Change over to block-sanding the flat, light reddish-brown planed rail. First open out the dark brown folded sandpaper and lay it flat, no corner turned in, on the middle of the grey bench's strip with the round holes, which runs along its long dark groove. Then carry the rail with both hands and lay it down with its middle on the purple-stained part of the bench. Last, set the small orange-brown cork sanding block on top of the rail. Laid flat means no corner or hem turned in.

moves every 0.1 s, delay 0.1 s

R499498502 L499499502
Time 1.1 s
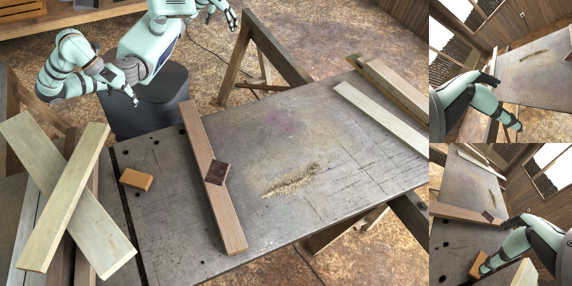C555 R423672412500600500592500461081t513490603i518589604m503590605e354681433 L502651481500600500408500539081t513510603i518411604m503410605e494649550

R498494502 L497494503e495491504
R496486502499500499500e498490498 L495485503499500499500e486474512
R495477503e496482497 L494475504e481464514
R496473504e497475496 L496471504e482465509
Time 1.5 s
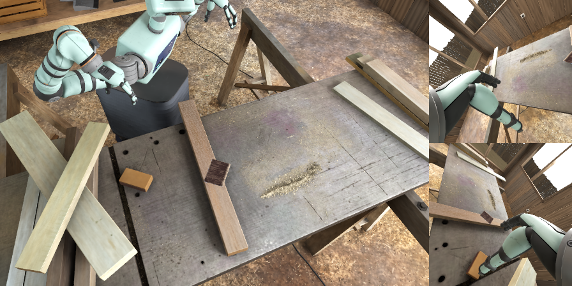C555 R423668412501600500592499461081t513490603i518589604m503590605e353679433 L501647481501600500408501539081t513510603i518411604m503410605e491643553

R499474502e499474495 L500474502e486470504
R503478500e500477494 L503480500e491476502
R505484499e499480495 L505486499e496479502
R505492499501500501500e498486496 L506495499500500501500e500486502
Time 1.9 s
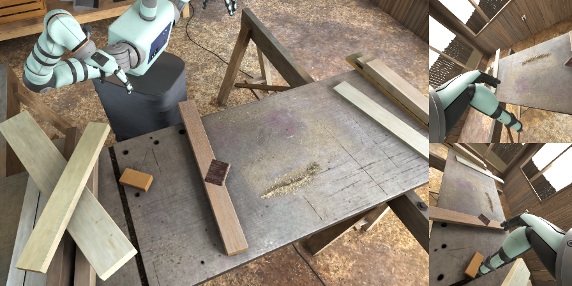C555 R423657412501600500592499461081t513490603i518589604m503590605e352666431 L501636481501600500408501539081t513510603i518411604m503410605e483626557

R502498501
hold
R500498501 L500498502
hold
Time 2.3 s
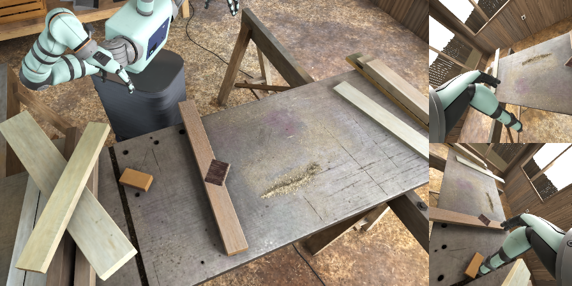C555 R424657412500600501592500461081t513490603i518589604m503590605e351664431 L502637480500600500408500539081t513510603i518411604m503410605e484625558

hold
Lm500501500
L498498502i498500500m500516499
Li497500500m500537488
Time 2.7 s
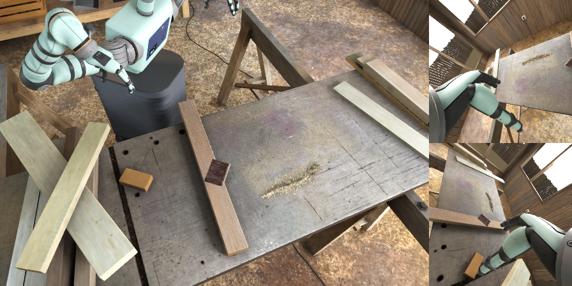C555 R423657412500600500592500461081t513490603i518589604m503590605e352664431 L502636481500600500408500539081t513510603i518411604m503411605e484625558

Li496500500m501547468
Li497500500m502536463
Li498500500m501517472
hold
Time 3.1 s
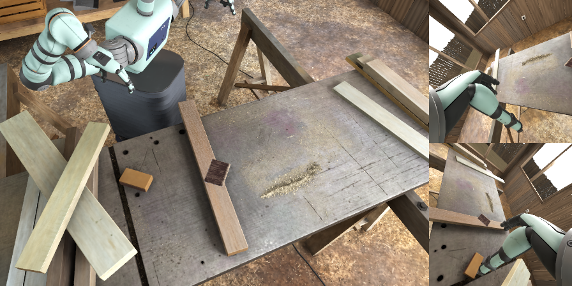C555 R423657412500600500592500461081t513490603i518589604m503590605e351664431 L502636480500600500408500539061t513510603i513411604m505462569e484625558

Lm500502494
Li500501500m500500496
R504502500499500500500t500506501i500494501m500494500 L499504500500502500500t500494501i500506501
R512509496498499500500t500511501i500489501m500488500e510509489 L499513497499504501500t500489501i500511501e516511498
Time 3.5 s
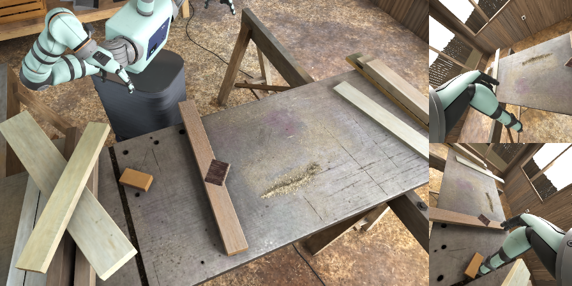C555 R424657412500600500592500461081t513490603i518589604m503589605e351664431 L502637480500600500408500539060t513510603i513412604m505464563e484625558

R521517492498499501500t500511501i500488501m500488500e518516482 L499522494498507502500t500488501i500514501e524516499
R529523488497499501500t500512500i500489500m500488500e522518480 L499530491498509503500t500487500i500514500
R533527487497498501500t500511500i500489500m500488500e520516483 L498534490497510504500t500488500i500513500
R534528487497498500500t500512500i500489500m500488500e515508489 L497535489497511504500t500488500i500512500
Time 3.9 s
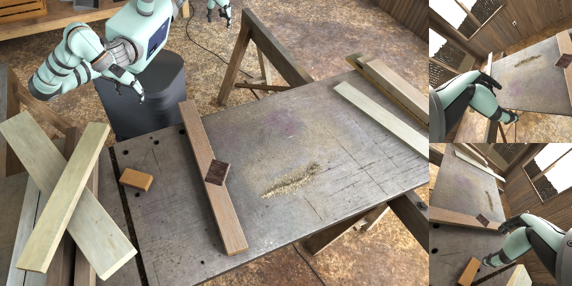C555 R436668406498600497593500463055t513505605i518572606m503573605e360672423 L501651476496600497414498551034t513494605i513431605m505463562e496633559

R533527487496498500500t500512500i500489500m500488500 L497536489497511504500t500487500i500511500
R533528487496498500500t500511500i500488500m500488500 L497538489497512504500t500490500i500505500
R534529487496498500500t500510500i500494500m500495500 L498538489497512504500t500499500i499500500
R534529486496498500500t500503500i500495500m500495500 L498539488497511505500t500495499i500509498m500500499
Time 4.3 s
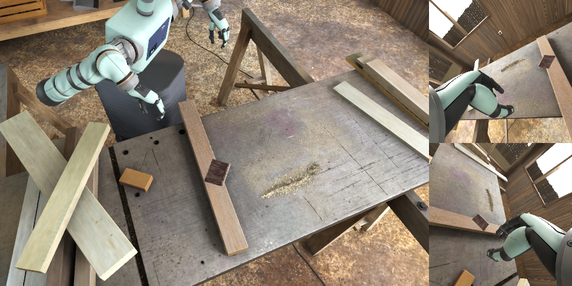C555 R450680401498600492594499466031t513517605i518560606m503560605e364672420 L500666471490599494423496564018t513482605i513439605m505463562e503641558

R534529485496498500500t500503500 L498538488496512505500t500499500i500502500m501500500
R533529485496498500500t500502499i500495499 L497537489496512504500t500495499i500505499
R533529486496498500500t501508498i500493498m500496499 L497538489497511504500t501486497i502511497m500500498
R534529486496498500500t500501500i500500499m500499500 L497539488497511504500t500498500i500501500m499500500
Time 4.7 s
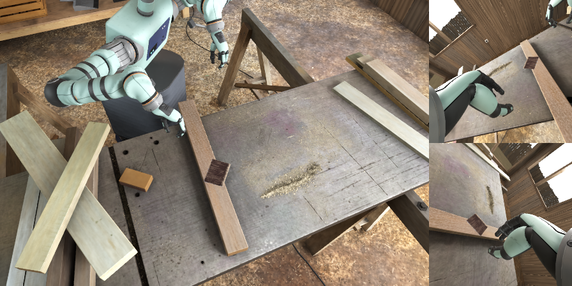C555 R467695393497599486595499470020t513523604i518554605m503556605e375668417 L499686464481598492438495578010t513477604i513446604m506463562e513659556

R534529486496498500500i500502501 L498538488497512504500t500493499i500506499m500500499
R534529486496498500500m500501500 L498538488497512504500t499507501i498492502m500500502
R534529486496498500500m500501500 L498538488496511504500m500500501
R534529486496498500500 L497537489496511503500
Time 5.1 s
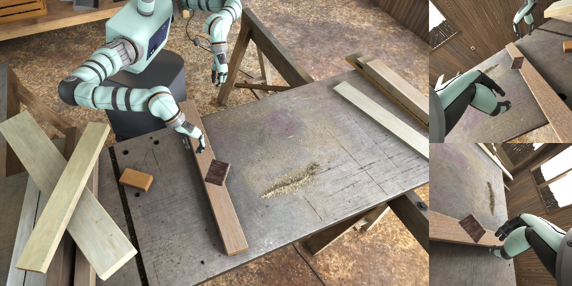C555 R481707386496598482596499472022t513522604i518556606m503556605e386665415 L498701458475596492452495587008t513476604i513446604m505464562e515672554

R533528486497498500500e543490503 L498534489497510503500t500503501
R531527487497498500500 L498532490497510503500i500499500
R525520489497499499500 L498526492497508503500
R518515493497499499500e532498505 L498519495498506502500
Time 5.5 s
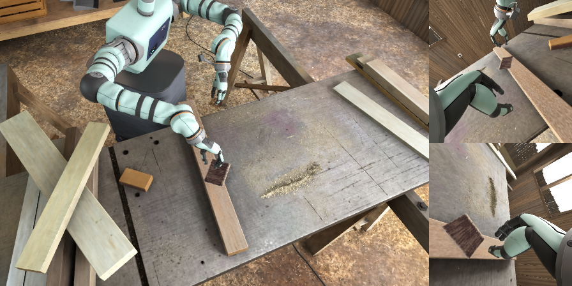C555 R496721379495597477597499475022t513522605i518556606m503557605e407662416 L497718452468594492467497594015t512480605i513442605m505464562e515689551

R510508496e521499504 L498511497499504501500
Re510502501
hold
hold
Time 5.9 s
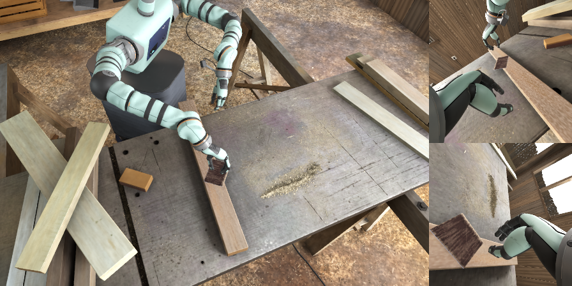C555 R499723378496597476597498476022t513522605i518556606m503557605e411661417 L497722451467594492471497596015t512480605i513442605m505464562e514692550

hold
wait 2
R499496503 L499497503
hold
L499497502
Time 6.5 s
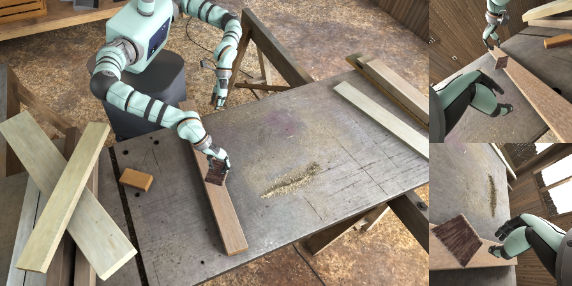C555 R499723378496597476597498476022t513522605i518556606m503557605e411661417 L497721452467594492471497596015t512480605i513442605m505464562e515692550

hold
R499498502
hold
R498505502
R498516501499501498500
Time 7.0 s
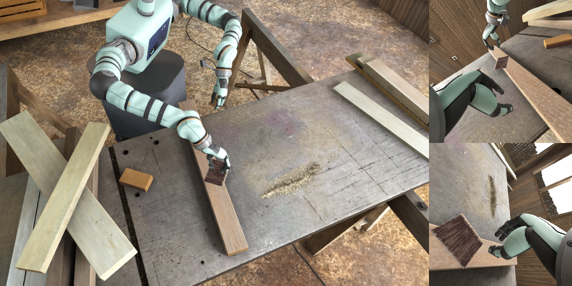C555 R499723378496597476597498476022t513522605i518556606m503557605e411661417 L497721452467594492471497596015t512480605i513442605m505464562e515692550

R498524501499501497500
R497528501500501497500e511504501
R498524501
R499516502499500499500
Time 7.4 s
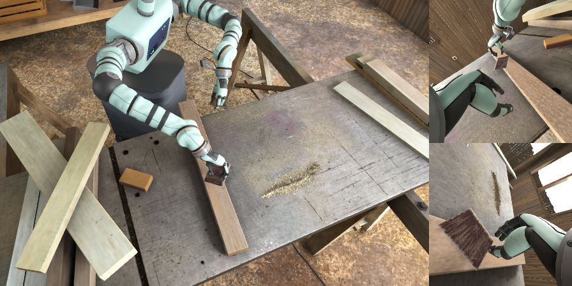C555 R499735378499597475597494475022t513522605i518556606m503557605e412663417 L497721452467594492471497596015t512480605i513442605m505464562e515692550

R499508503
R498502502
hold
hold
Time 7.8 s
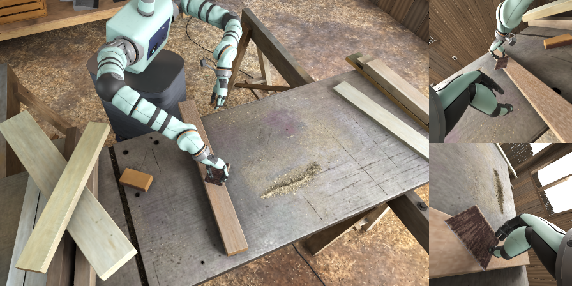C555 R499739378500597475597493475022t513522605i518556606m503557605e414663417 L497721452467594492471497596015t512480605i513442605m505464562e515692550

hold
hold
R499498502
R499499502
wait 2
R499499502
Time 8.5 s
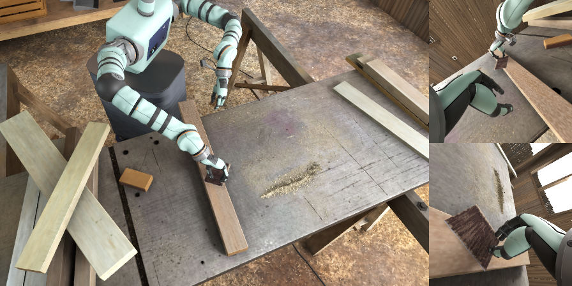C555 R499739378500597475597493475022t513522605i518556606m503557605e415664417 L497721452467594492471497596015t512480605i513442605m505464562e515692550

hold
hold
hold
R499499503
R499501503
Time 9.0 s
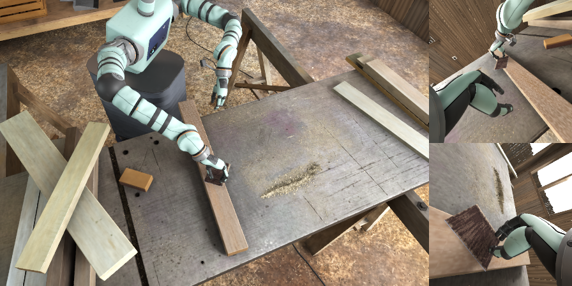C555 R499740378500597475597493475022t513522605i518556606m503557605e415664417 L497721452467594492471497596015t512480605i513442605m505464562e515692550

R499503502
hold
R498500502
hold
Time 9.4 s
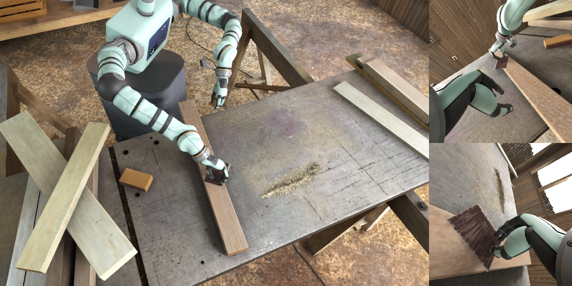C555 R499741378500597475597493475022t512522604i518556606m503557605e415664418 L497721452467594492471498596015t512480605i513442605m505464562e515692550

hold
R499500501
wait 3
R495501509501498499500t501499500
R492501517501495499500
R489501524501492500500t503498501
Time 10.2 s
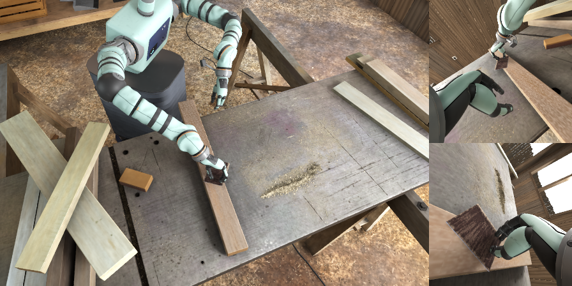C555 R498741380501597475597493477021t511523604i518556606m503557605e413663417 L497721452467594492471497596015t512480605i513442605m505464562e515692550

R486501529501490501500i500500499
R485501531501489501500t504497501
R485501531501488500500
R486501531501488500500
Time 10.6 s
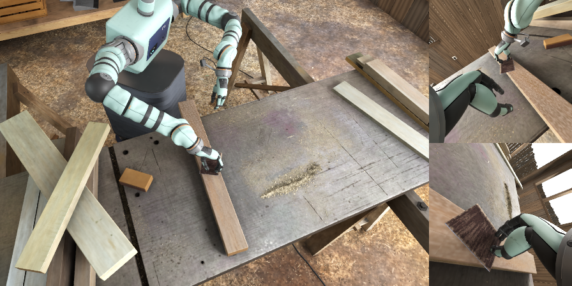C555 R493741392504597476599494492020t511524604i518556605m503557605e403663416 L497721452467594492471498596015t512480605i513442605m505464562e515692550

R486501532501489500500t505496501
R485501532501489500500t505496501
R485501531502488501500t506496501
R486501531502488501500t506495501
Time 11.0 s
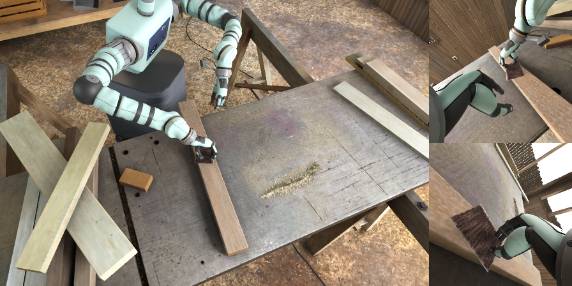C555 R488741403508597478600493507021t511523604i518556605m503557605e397664415 L497721452467594492471497596015t512480605i513442605m505464562e515692550

R486501531501489500500
R486501531501489500500
R486501530502489500500t506496501
R488501527502490500500
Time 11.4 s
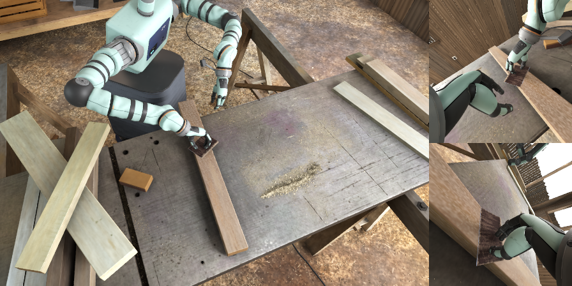C555 R482741416511597480597494524023t512522604i518556605m503557605e390667415 L497721452467594492471498596015t512480605i513442605m505464562e515692550

R490500522501492500500
R493494513t506498501
R497485505501498500500
R499473502t499502500
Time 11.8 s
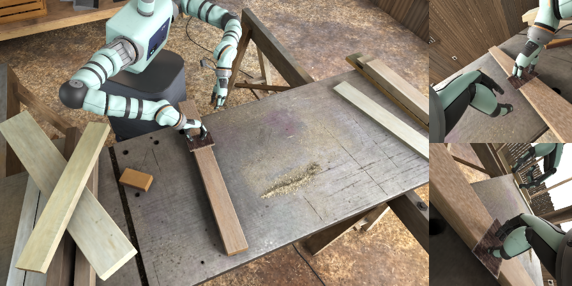C555 R479740424513598483594494534025t516519605i518556605m503557605e385669415 L497721452467594492471497596015t512480605i513442605m505464562e515692550

R499466502500500500500t496503499 L499498502
R499470502
R499478502t497502499
R500488501
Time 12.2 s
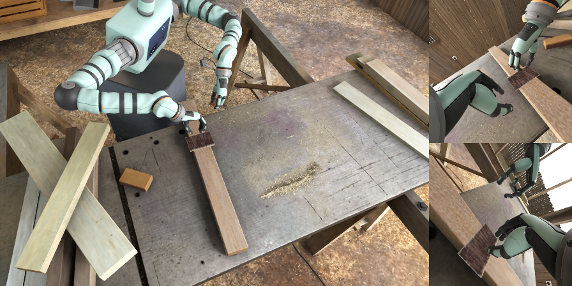C555 R479728424513598483593493535023t514521605i518556605m503557605e380671415 L497721452467594492471498596015t512480605i513442605m505464562e515692550

R500496501
hold
hold
hold
R501498500498499499500
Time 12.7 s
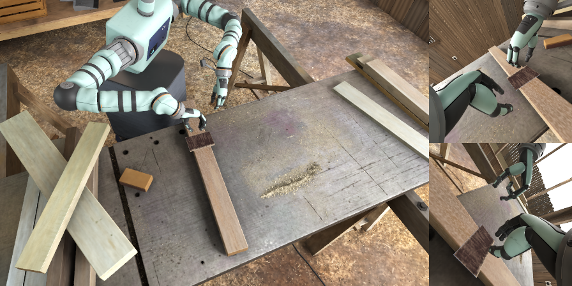C555 R479725424513598483593493535022t513522604i518556605m503557605e380671415 L497721452467594492471497596015t512480605i513442605m505464562e515692550

R505498495494496497500
R510498489488492493500
R516497483481488489500
R521495478473484486500
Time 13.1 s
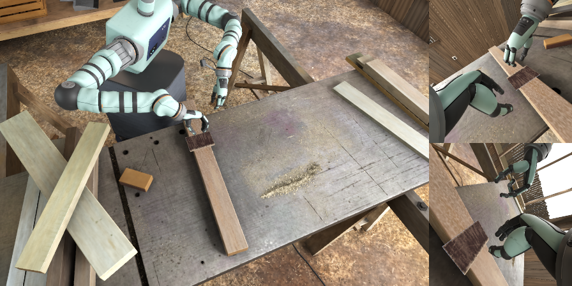C555 R484725419526591468588492547022t513522604i518556605m503557605e382670415 L497721452467594492471497596015t512480605i513442605m505464562e515692550

R523491476466480484500
R524486477460475483500
R523482479454470482500
R519480484449466482500e511491500
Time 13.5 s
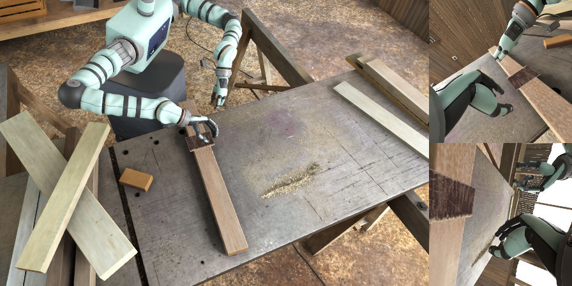C555 R495720408557559443567505574022t513522604i518556605m503557605e385669415 L497721452467594492471498596015t512480605i513442605m505464562e515692550

R512479492445463484500e510488502
R503480499443460485500e508485503 Le499503498
R491488506444457488500e505485505
R480492508439451488500
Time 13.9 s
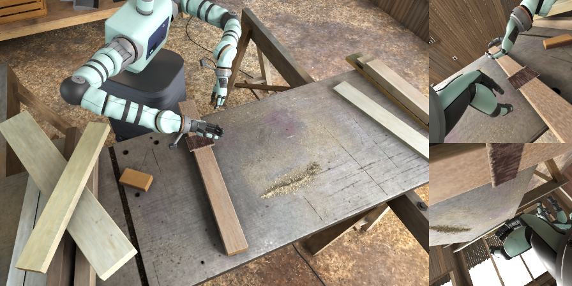C555 R501712406593501463530556577022t513522604i518556605m503557605e388665415 L497721452467594492471497596015t512480605i513442605m505464562e514692550

R465501510445453492500
R454511509455457497500e495488506
R447514506463459501500e492493505
R443517502471463503500e492495504
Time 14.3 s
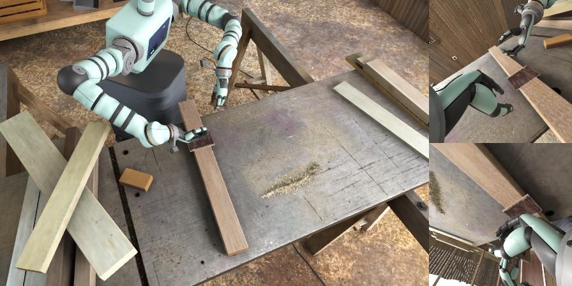C555 R485714411591490539500597523022t513522604i518556605m503557605e387657418 L497721452467594492471498596015t512480605i513442605m505464562e515692550

R443517498478468505500e492497503
R447513497483473506500e492499503
R455509497488478506500e494501502
R465506498493484505500e496502500
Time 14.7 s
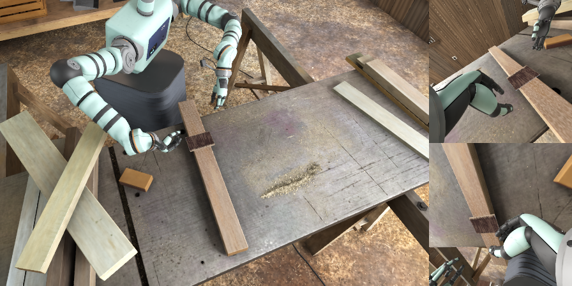C555 R458722411562516577490599487022t513522604i518556605m503557605e382653422 L497721452467594492471497596015t512480605i513442605m505464562e515693550

R477503499496490503500e498502499
R488500500498495502500
R496499501500498501500
hold
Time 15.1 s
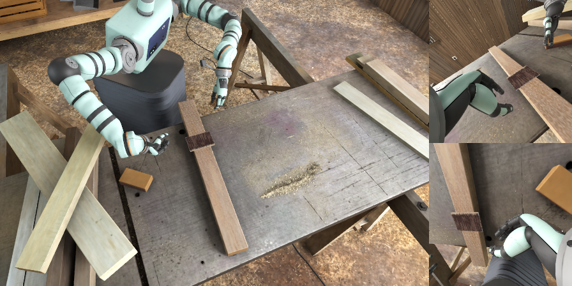C555 R452724410553521582489598483022t513522604i518556605m503557605e382653422 L497721452467594492471497596015t512480605i513442605m505464562e515692550

hold
hold
R500499504t500494500i500506500m500506500 L498499500499503498500
R500500505t500488500i500512500m500512500 L496499497498507495500
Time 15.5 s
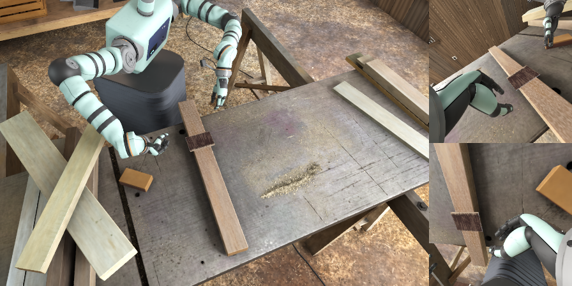C555 R452724410553521582489598483022t513522604i518556605m503557605e382653422 L497721452467594492471498596015t512480605i513442605m505464562e515692550

R500501505t500483500i500517500m500515500 L494500495496510493500
R500501505t500482500i500518500m500517500 L493501494495512491500
R500501506t501484501i500518501m500518500 L493502494496514490500
R499501506t500483499i500516499m500518500 L493501494496514490500
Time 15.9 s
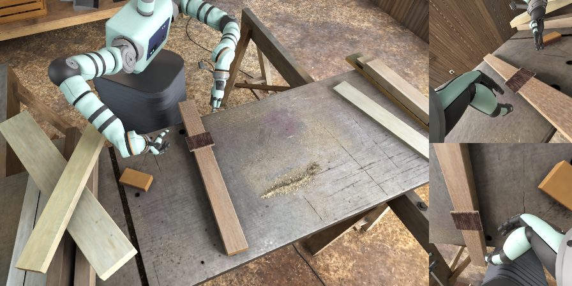C555 R452725412553521582489598483059t512504605i518576605m503575606e382653422 L495722449477597492488506599015t512480605i513442605m505464562e513694548

R499500505 L492501494495514490500
R500500505t500493498 L492501493495514490500
R500501506 L492501493495514490500
R500501505 L492501494496514490500
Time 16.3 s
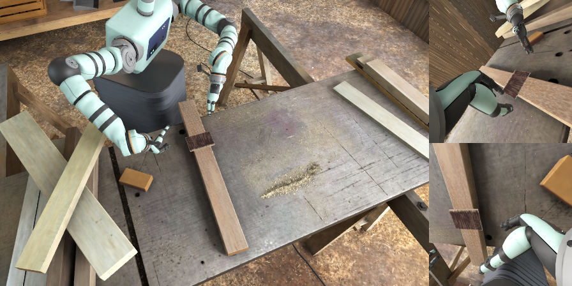C555 R452726414553521582489598483081t513490603i518587605m503589605e382652422 L492724445492599488514513598015t512480605i513442605m505464562e509696544

R500501505 L493501494496514490500
R500501506 L493501494495515490500
R500501506 L493502494495514490500
R499501506 L492502494495514490500
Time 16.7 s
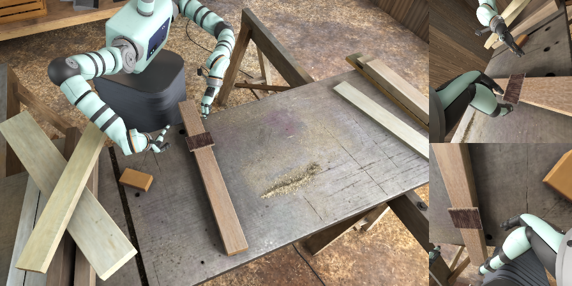C555 R453727416553521582489598483081t513489603i518587605m503590605e382652422 L489725441504598482538515591015t512480605i513442605m505464562e506698541

R499501506 L492501494495514490500
R500501505 L492501494496514490500
R500501505 L493502494496514490500
R500501506 L493502494495514490500
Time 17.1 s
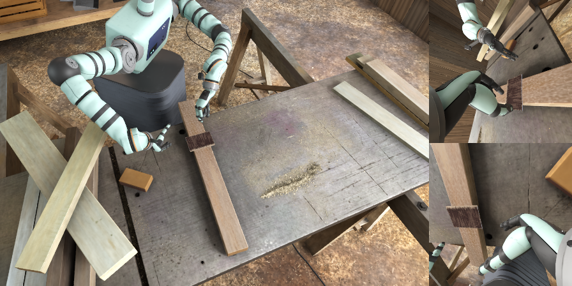C555 R453729418553521582489598483081t513489603i518587605m503590605e382652422 L487726438513596475557514581015t512480605i513442605m505464562e504699538

R500501506 L493502494495514490500
R500501506 L493501495496514490500
R499501505 L493501495496514490500e492496492
R499500505 L493502494495514490500e493493493
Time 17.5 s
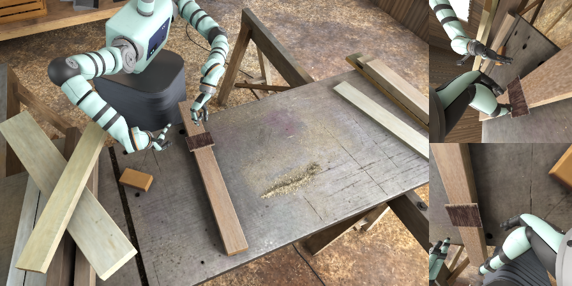C555 R453730420553521582489598483081t513489603i518587605m503590605e382652422 L484728434521591465575509566015t512480605i513442605m505464562e500700535

R500500505 L493502494495514490500e492493492
R500500504 L493502495496514490500e491494492
R500501504 L493505495496514490500e491496492
R500501505 L494509495496514491500e490498492
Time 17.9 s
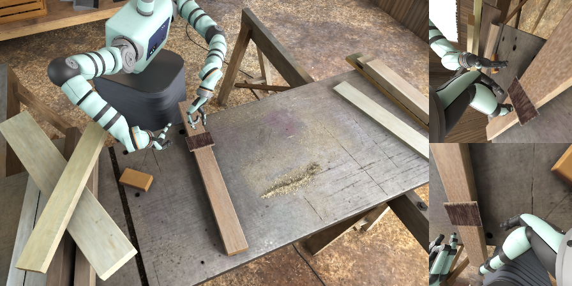C555 R453731421553521582489598483081t513489603i518587605m503590605e382653422 L481730430526584452589498545015t512480605i513442605m505464562e497697532

R500500505 L495518496497510494500e491501494
R499500504 L497524499498505496500e494504497
R499500505 L499520501e496506498
R500500505 L499512502e496504498
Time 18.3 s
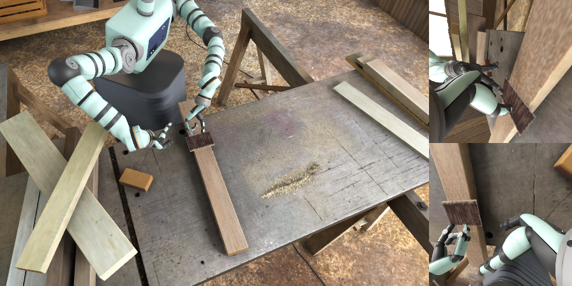C555 R453732423553521582488598483081t513489603i518587605m503590605e382653422 L480739428526581447593494536015t513480605i513442605m505464562e495698530

L499505502e497502499
L499500502e497501499
hold
hold
hold
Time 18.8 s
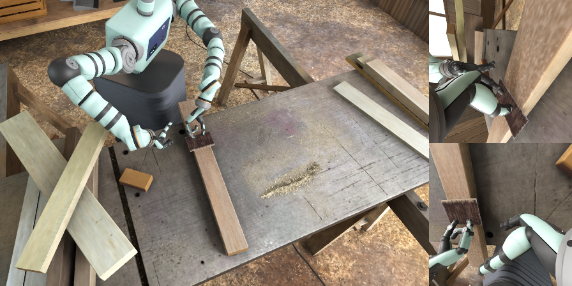C555 R453732423553521582489598483081t513489603i518587605m503590605e382653422 L480741428526581447593494536015t513480605i513442605m505464562e494698530

hold
L499499502
L499501502
L499502502
L500502502
hold
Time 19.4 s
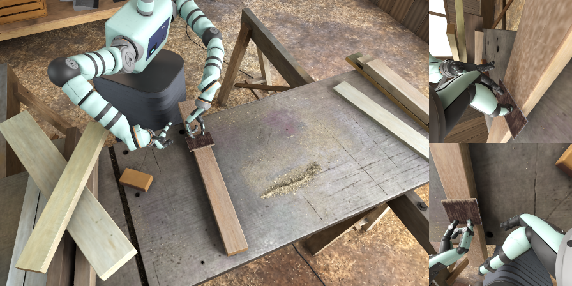C555 R453732424553521582489598483081t513489603i518587605m503590605e382653422 L480741428526581447593494536015t513480605i512442605m505464562e494699530

Li501499501
L500501502
hold
L499501501
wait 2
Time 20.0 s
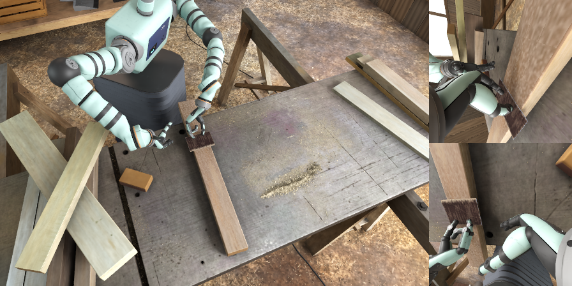C555 R453732424553521582489598483081t513489603i518587605m503590605e382653422 L480741428526581447593494536015t512480605i512442605m505464562e494699530

hold
hold
L500501502i501498500
Li502498500
Li502498500
hold
hold
hold
hold
Li501498501
hold
L499501502
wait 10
L500502502499501502500
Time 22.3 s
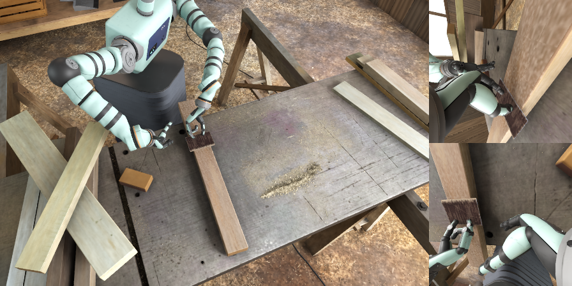C555 R453732424553521582489598483081t513489603i518587605m503590605e382653422 L480741428526581447593494536015t512480605i513441605m505464562e494699530

L500503502498501504500
hold
hold
R499499501
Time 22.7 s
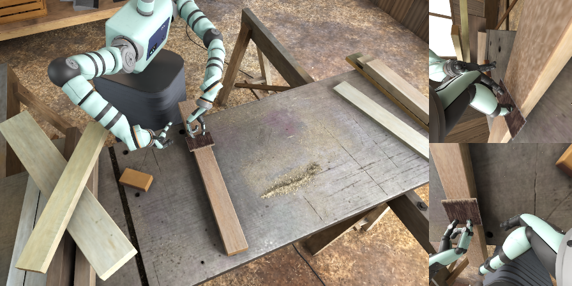C555 R453732424553521582489598483081t513489603i518587605m503590605e382653422 L480741428522581445593499536015t512480605i513441605m505464562e495700531

hold
Lt500499500
hold
hold
hold
hold
Lt501500500i502498501
hold
hold
hold
hold
hold
hold
hold
Li501497500
hold
hold
hold
hold
Lt500501500
Li501498501
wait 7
L499502503501500500500e495508499
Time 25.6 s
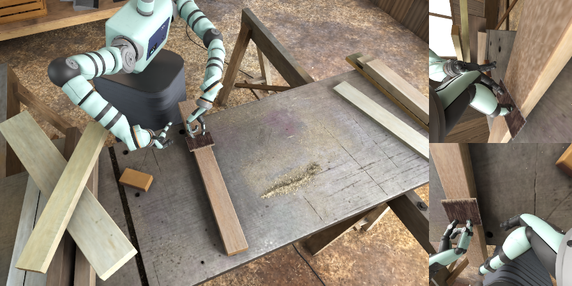C555 R453732424553521582489598483081t513489603i518587605m503590605e382653422 L480741428522581445593499536015t513480605i513441605m505464562e495700531

L497502509505499501500e500504501
L494501516508497502500e507493503
L494501518510493503500e510486505
L494501517510489504500e509484504
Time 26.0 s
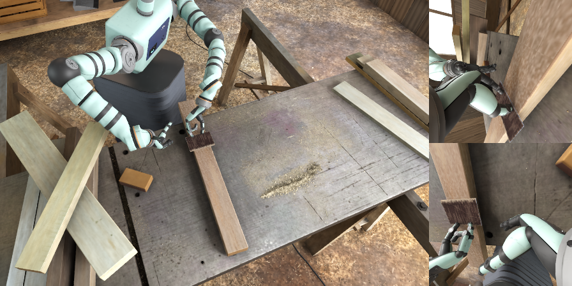C555 R453732424553520582489598483081t513489603i518587605m503590605e382653422 L479741432522585452592499539016t512480605i512439606m505464562e498698533

L495501514509486504500i502501500
L496502511508485504500i502502500
L497502509508484504500i502503500
L497502507507484504500t500499500i502504500
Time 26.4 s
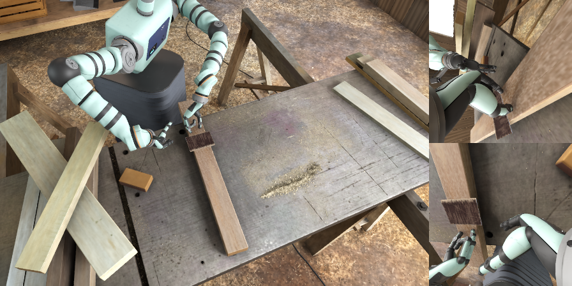C555 R453732424553521582489598483081t513489603i518587605m503590605e382653422 L477741437524591466583499556017t512480605i512438606m505464562e501692534

L497502505506485505500i503506500
L498502503506485505500i503506499
L498502502506484505500i503507499
L499502501506484506500i502507499
